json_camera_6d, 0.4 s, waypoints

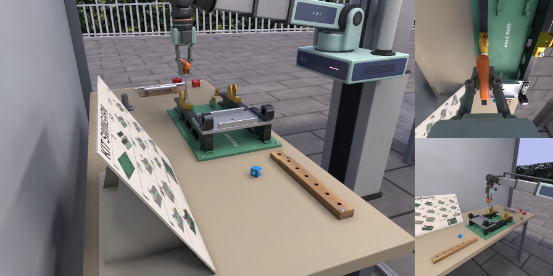R -75 -229 1032, 3 91 42, 94 -17 31, 16. Base. Camera 1237, -3 -90 -43
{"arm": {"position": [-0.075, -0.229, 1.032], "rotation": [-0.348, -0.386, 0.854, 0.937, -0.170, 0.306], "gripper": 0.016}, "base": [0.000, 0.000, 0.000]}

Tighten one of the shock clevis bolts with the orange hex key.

{"arm": {"position": [-0.076, -0.229, 1.032], "rotation": [0.594, -0.346, 0.726, 0.804, 0.232, -0.548], "gripper": 0.000}, "base": [0.000, 0.000, 0.000]}
